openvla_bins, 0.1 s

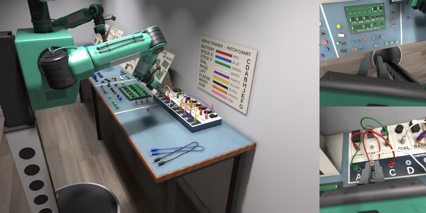R 19 -97 1512, 62 49 61, 47 40 -79, 10. L -344 -398 1540, 22 92 31, 12 29 -95, 19. Base. Camera 669, 0 -90 -44

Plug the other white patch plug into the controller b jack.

128 130 129 128 128 128 0 128 128 128 128 128 128 44 128 128 128
